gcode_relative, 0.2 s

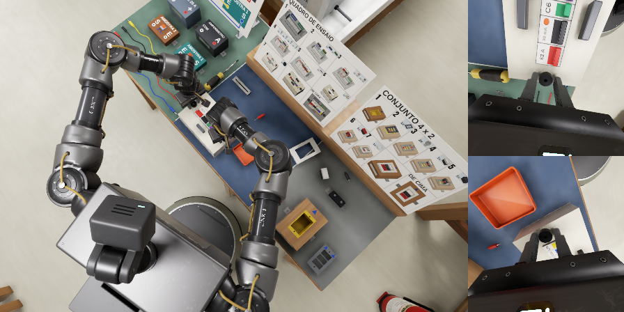R 479 88 953, 0 0 -100, -86 52 0, 31. L 529 277 954, 0 0 -100, -95 33 0, 32. Base. Camera 218 -131 2184, 17 12 -98, 55 -83 0

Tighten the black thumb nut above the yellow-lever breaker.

T1 G91 G1 X1.5 Y-8.2 Z16.0 A-1.1 B-0.3 C3.3 S35.3
T2 G91 G1 X1.6 Y-0.2 Z20.0 A-3.3 B-1.1 C5.6 S41.8
